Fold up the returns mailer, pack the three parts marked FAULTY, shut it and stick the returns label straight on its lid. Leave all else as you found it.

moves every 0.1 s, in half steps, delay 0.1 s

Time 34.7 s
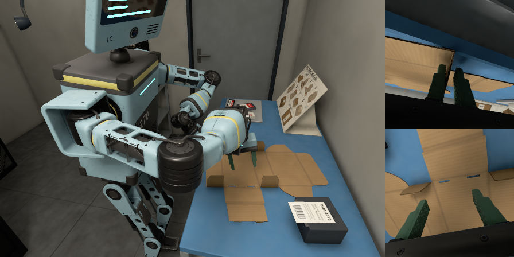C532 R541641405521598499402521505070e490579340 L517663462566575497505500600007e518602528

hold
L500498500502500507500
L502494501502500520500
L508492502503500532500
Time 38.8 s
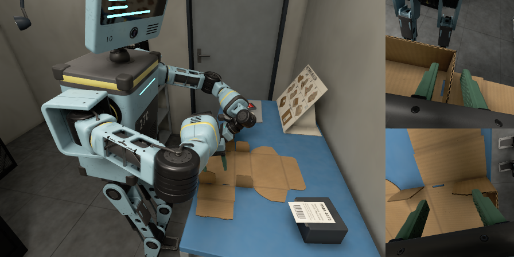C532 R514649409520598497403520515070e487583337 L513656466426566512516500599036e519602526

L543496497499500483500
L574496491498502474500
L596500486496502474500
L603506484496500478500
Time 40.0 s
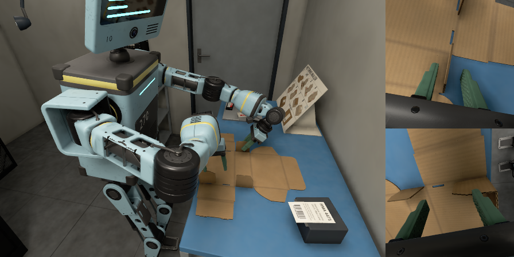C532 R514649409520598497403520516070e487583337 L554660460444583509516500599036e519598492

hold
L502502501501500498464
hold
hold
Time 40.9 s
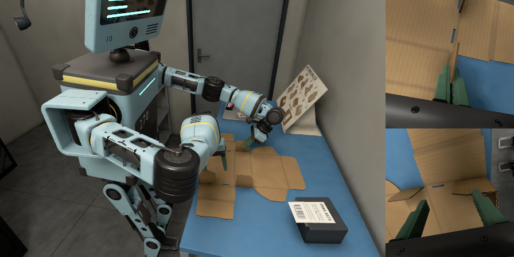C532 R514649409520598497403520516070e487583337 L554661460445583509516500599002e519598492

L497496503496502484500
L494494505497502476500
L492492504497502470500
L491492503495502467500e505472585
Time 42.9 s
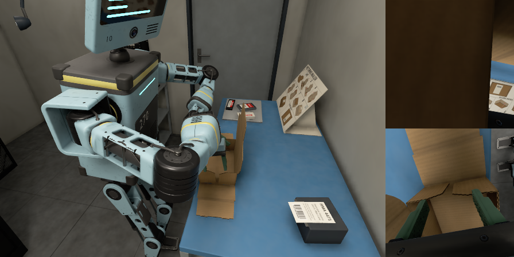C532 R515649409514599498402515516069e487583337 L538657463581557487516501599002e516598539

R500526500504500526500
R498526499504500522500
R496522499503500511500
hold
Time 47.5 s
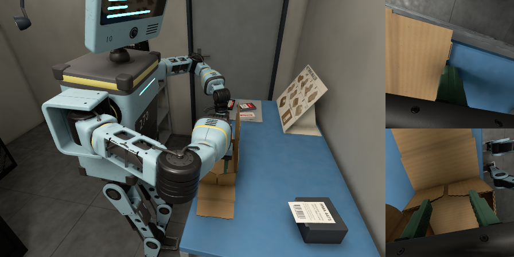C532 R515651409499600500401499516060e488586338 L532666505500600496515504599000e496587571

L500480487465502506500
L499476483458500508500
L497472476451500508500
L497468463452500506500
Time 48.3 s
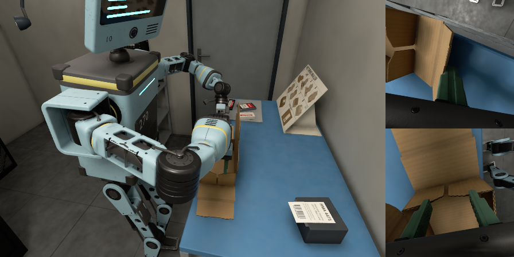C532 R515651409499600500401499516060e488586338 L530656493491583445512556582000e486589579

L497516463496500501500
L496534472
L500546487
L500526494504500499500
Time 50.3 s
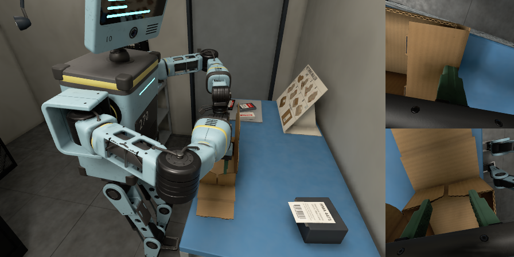C532 R515651409499600500401499516060e488586338 L525647466500600500515500599000e517577541

L502502501502500501540
L502502501502500501540
L502502501500500500540
L503502499500500500539
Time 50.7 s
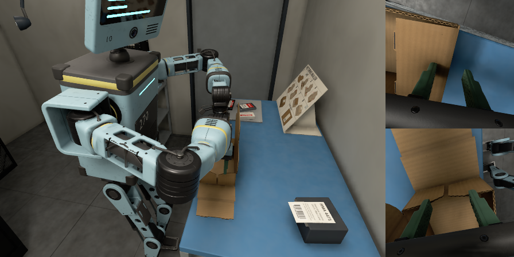C532 R515651409499600500401499516060e488586338 L525647466500600500515500599056e517577541

hold
hold
L504502499501500498500
L513512500497500489500
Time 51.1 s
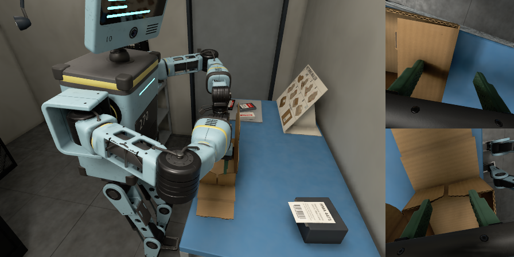C532 R515651409499600500401499516060e488586338 L525647466501600500515500599080e518577540

L521524498496500478500
L527536500495500467500
L531544501495500461500
L529544501493500460500
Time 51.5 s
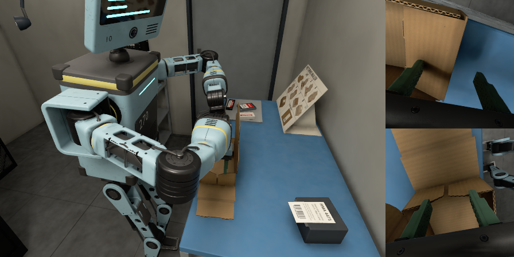C532 R515651409499600500401499516060e488586338 L530654466523597496516500599080e517580542

L525538499495498463500
L515522498497498476500
hold
hold
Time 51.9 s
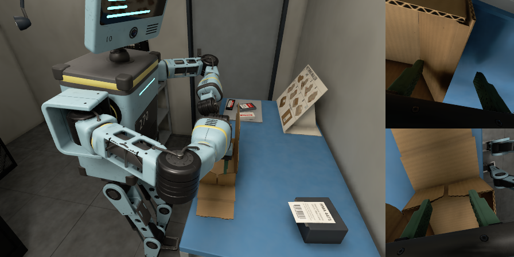C532 R515651409499600500401499516060e488586338 L533659465540591493515501599080e517584542

hold
L505502497500500487460
L506502495499500477460e503508490
L504504495496500478460
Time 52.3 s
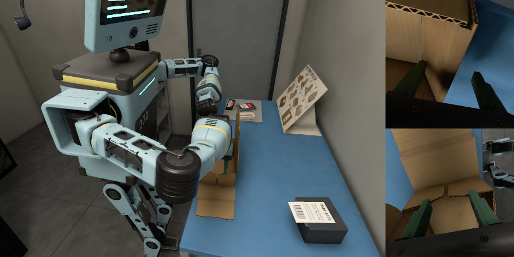C532 R515651409499600501401499516060e488586338 L534659465546589493515500599066e517585542

L501502496497500482460
L502502501499500489460
L505502506501498496469
L508502509503498499500
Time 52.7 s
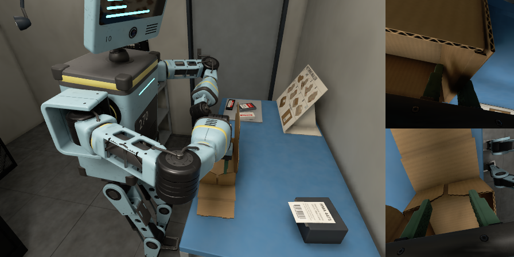C532 R515651409499600501401499516060e488585338 L533658463555583490515502599019e517587540

L506504506
hold
hold
hold
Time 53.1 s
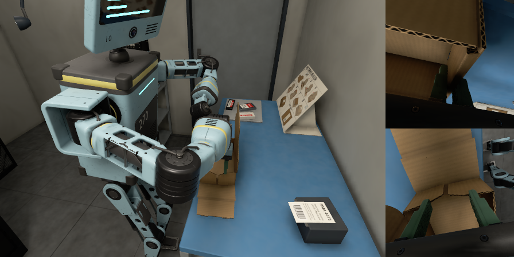C532 R515651409499600501401499517060e488585338 L533658464555583492514500599009e517587540

hold
R497522497 L503508499500502500497
R497518497 L503514499
L503522499
L503530499500502500507
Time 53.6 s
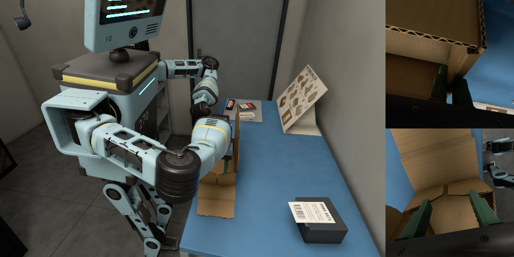C532 R515651409499600501401499517061e488585338 L534658465556583492514500599009e517588540

L503538499499502502507
L503534499499502502507e502512494
L503526499
R496518499 L503520499
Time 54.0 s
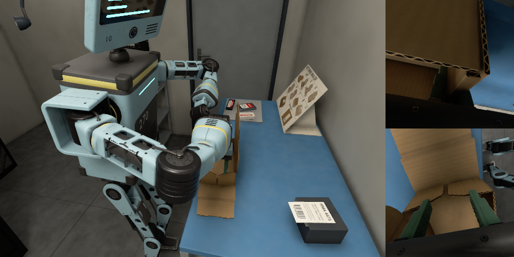C532 R515651409499600501401499517060e488586338 L534663464556583492514500599010e517590539

hold
hold
hold
L503500499500500500500
hold
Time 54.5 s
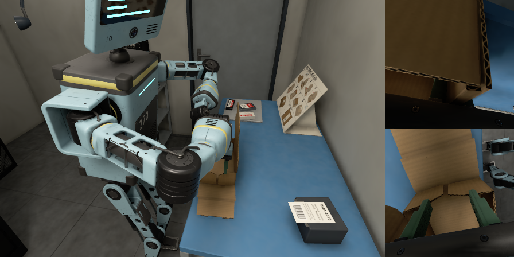C532 R515651409499600500401499517060e488586338 L534663464555583492514500599009e517590539

hold
hold
R496490486500510500460
R493466469500524500460
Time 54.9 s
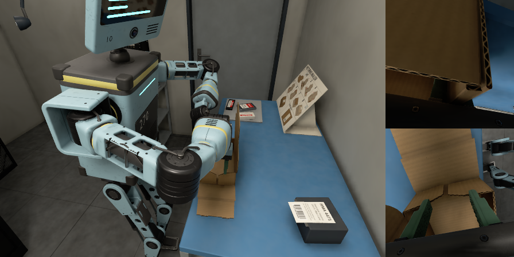C532 R515650408498600500402498519059e488585337 L534663464555583492514500599009e517590539

R493468448501542498460
R490492430499556497460
R488510423498562499470
R489516427500564500500
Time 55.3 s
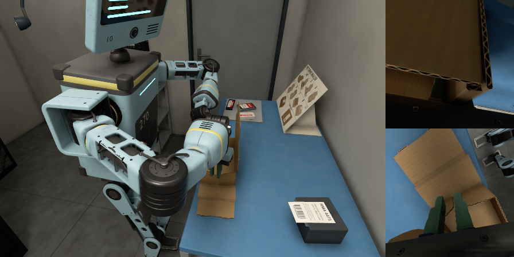C532 R513646397500600500413500550009e481583329 L534663464556583492514500599009e518590539

R491520434500564500500e452502458
R492524439498564499500
R491526441498564499500
R490530445500564500500
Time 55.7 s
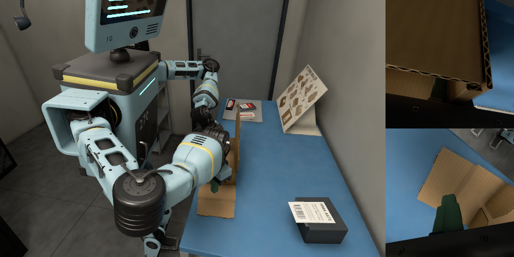C532 R511651381500600500453500588000e468585318 L534663464556583492514500599009e517590539

R491530447500564500500
R491530449500562500500
R493530450500562500500
R493528454498558499500e470504482
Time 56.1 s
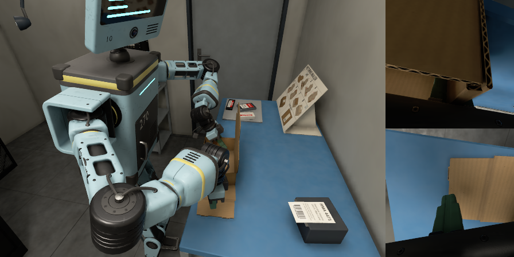C532 R510657370500600500499500600000e459588313 L534663464556583492514500599009e517590539

R494518471499536502500
R499506489500512500500
hold
R499502502
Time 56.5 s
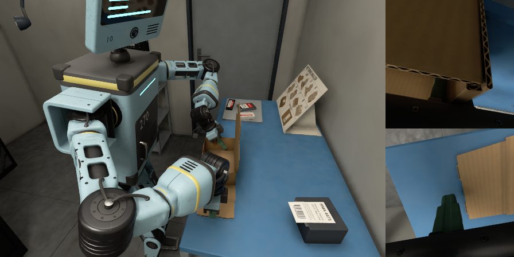C532 R509659366500600500515500599000e457588311 L534663464556583492514500599009e517590539

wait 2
L500504500500502500500
R499504502
L497502501502502501500
R500502500
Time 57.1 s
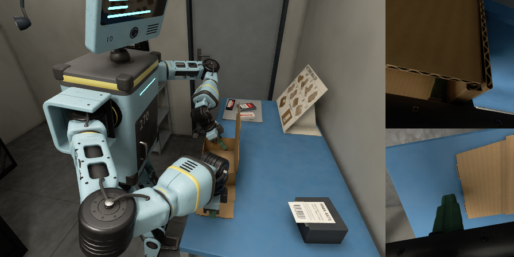C532 R509660366500600500515500599000e457588311 L534663464555583491515501599009e517590539

hold
L500502500
R499512502
R500534508500502500500
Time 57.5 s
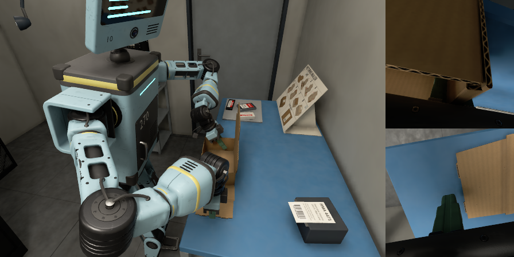C532 R509660366500600500515500599000e457588311 L534663464555583491515500599009e517590539

R501544511
R500540508
R501528504
R499514502
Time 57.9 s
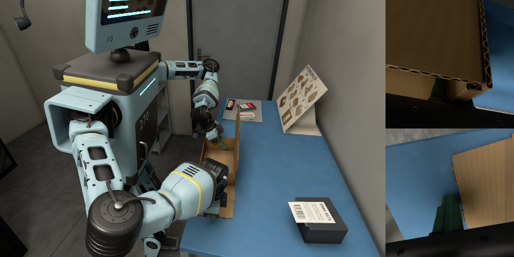C532 R509668368500600500516500599000e459592313 L534663464555583492515500599009e517590539

hold
hold
R502506507
R503504511
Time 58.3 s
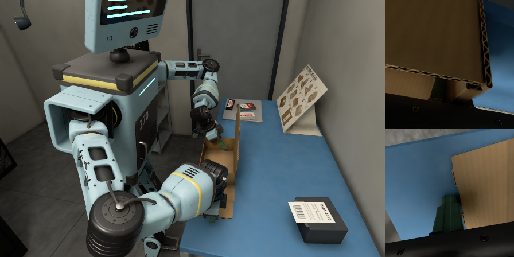C532 R509668368500600500516500599000e459592313 L534663464555583492515500599009e517590539

R503504518
R504504520
hold
hold
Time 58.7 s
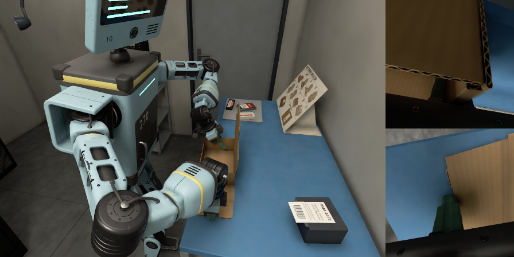C532 R509668370500600499516501599000e461593314 L534663464555583492515500599009e517590539

hold
R501504511
R502504513
R502504515
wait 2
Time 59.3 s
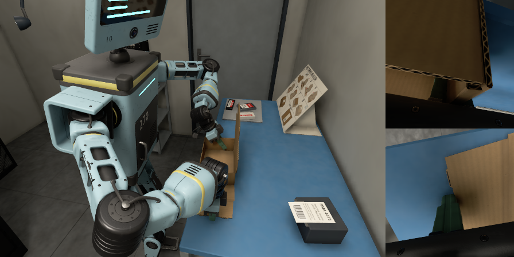C532 R509668370500600499516501599000e462593314 L534663465555583492515500599009e517590539

hold
R501498511
R501494509
R502490507509500499500
R502486507515500498500
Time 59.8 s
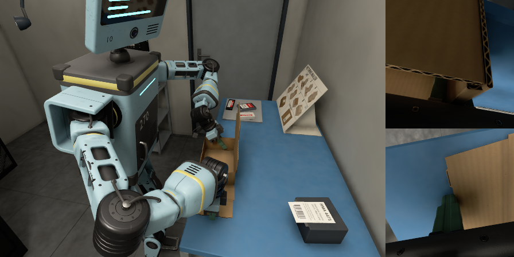C532 R509668370500600499516501599000e462593314 L534663465555583492515500599009e517590540

R500484508526500496500
R501480511535500494500
R502476513544498493500
R502472520549498492500e448492478
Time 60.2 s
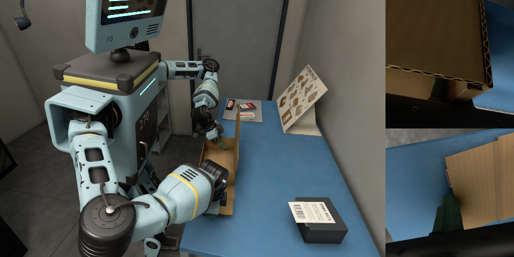C532 R509665371502599515516484597000e455592311 L534663465555583492515500599009e517590540

R505468533549500492500
R507468546544500493500
R509480559535500494500
R511490560525500495500
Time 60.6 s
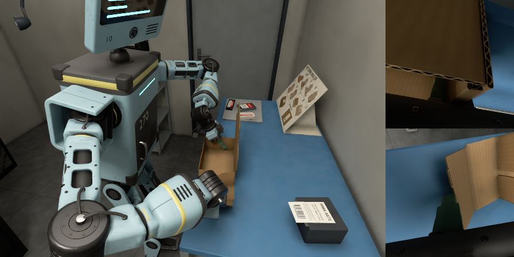C532 R510658377508588547514452587000e446591307 L534663465555583492515500599009e517590540

R510502549513500498500
R506516535
R504538526
R500548513
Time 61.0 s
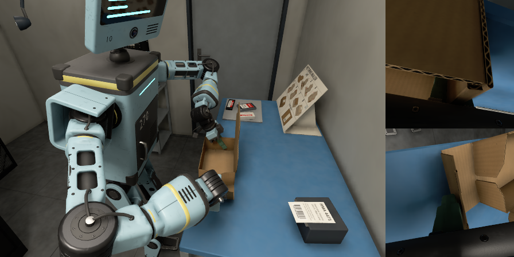C532 R512659387509582556513443581000e450595309 L534663465555583492515500599009e517590540

R500524506498500499500
R501492509491500501500
R505468518482500503500e531476509
R506454529476500503500
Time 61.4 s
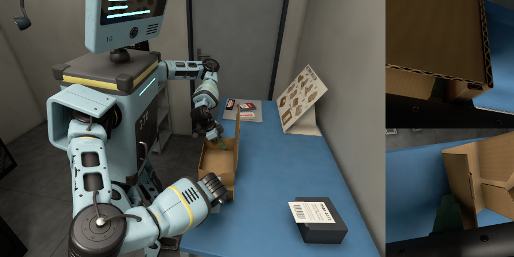C532 R512662388508585552514447584000e453594311 L534663465555583492515500599009e517589540

R508450540469500505500
R510454549462500507500
R511460558458500506500
R512468562458500506500
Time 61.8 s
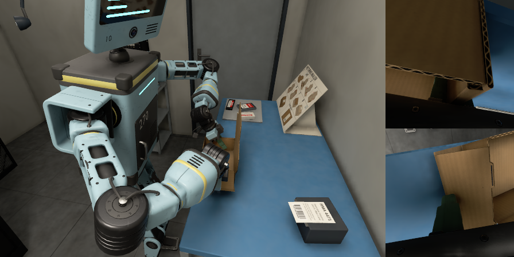C532 R513653395505594534515466593000e465590316 L534663465555583492515500599009e517589540

R512480564458500506500
R509490559461500505500
R506496535476500503500
R503500511
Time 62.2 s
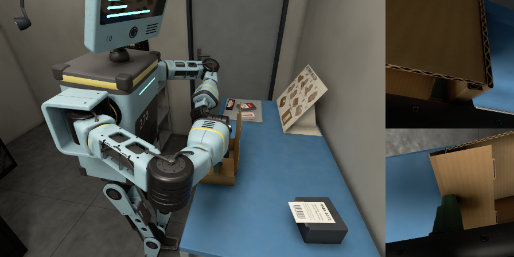C532 R516648410500600502516498599000e488584338 L534663465555583492515500599009e517589539

R501500498498500499500e505492504
hold
R501502498
R501502498500500500540
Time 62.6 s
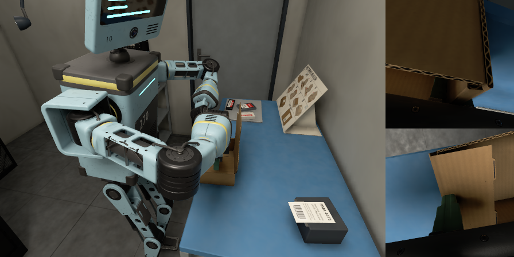C532 R516648410500600500516500599000e489583339 L534663465555583492515500599009e517590539

R501502498500500500540
R501502498500500500540
R500500500500500500540
R500500500500500500540
